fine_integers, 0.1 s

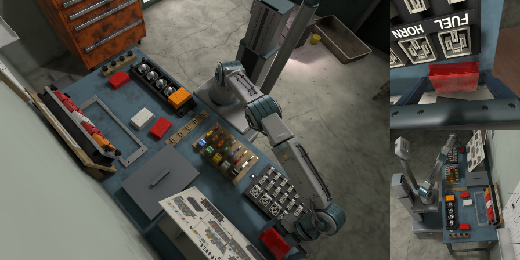R 468 591 28, 41 -5 -91, 11 99 -1, 108. Base. Camera 713 377 873, -36 -30 -88, -71 70 5
46832,59119,2828,1419,27180,-468,10781,0,0,0

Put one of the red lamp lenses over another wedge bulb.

47042,59095,2328,1417,27170,-455,10781,-4,-4,-3
